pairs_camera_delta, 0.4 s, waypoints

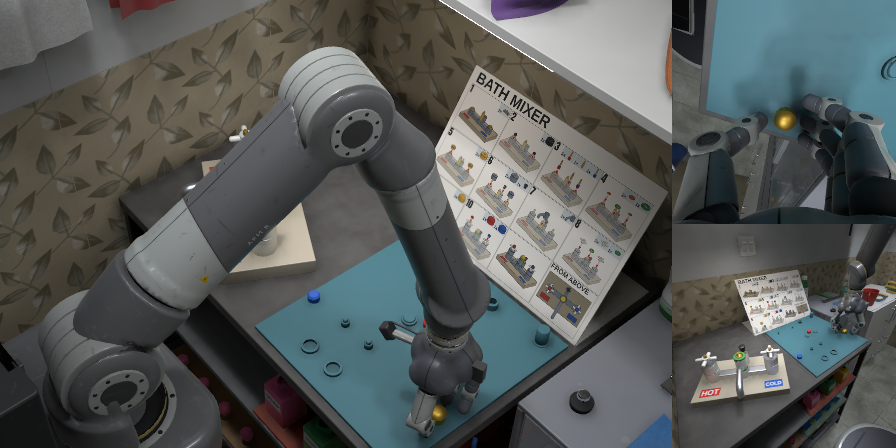R 155 284 1575, -1 71 71, 53 -60 60, 43, tips 0 -34 176, 30 33 178, 0 32 178, -30 32 178. Base. Camera 1343, 0 -71 -71

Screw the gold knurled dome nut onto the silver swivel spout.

position x=+0 y=+0 z=+0 grip=-21 thumb thumb_x=+0 thumb_y=+10 thumb_z=+0 index index_x=+0 index_y=-10 index_z=+0 middle middle_x=+0 middle_y=-9 middle_z=+0 ring ring_x=+0 ring_y=-14 ring_z=+0 | base forward=+0 left=+0 turn_left=+0.0
